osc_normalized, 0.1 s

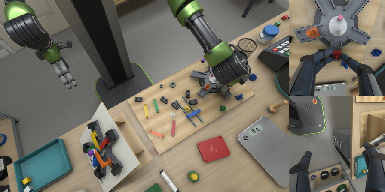R 191 -221 164, 29 0 -96, 96 0 29, 126, tips 0 -75 146, 12 74 147, -12 74 147. L 558 343 66, 0 13 -99, 0 99 13, 17, tips 0 17 145, 12 -18 147, -12 -17 147. Base. Camera 685 -86 697, -40 15 -90, 50 86 -8

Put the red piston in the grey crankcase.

[0.000, 0.000, 0.000, 0.000, 0.000, 0.000, -1.00, 0.000, 0.000, 0.000, 0.000, 0.000, 0.000, 0.000, 0.000, 0.000, 0.001, 0.000, -0.009, 0.000, 0.000, 0.000, 0.96, 0.000, 0.000, 0.000, 0.000, 0.000, 0.000, 0.000, 0.000, 0.000, 0.000, 0.000, 0.000]
